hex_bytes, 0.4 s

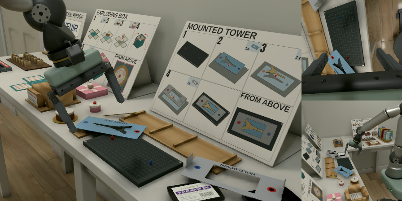R -113 260 622, 36 93 8, -77 35 -53, 109. Base. Camera 379, 0 35 94, 100 -1 0

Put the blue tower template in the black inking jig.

5A772D8458C07C647A070800800800
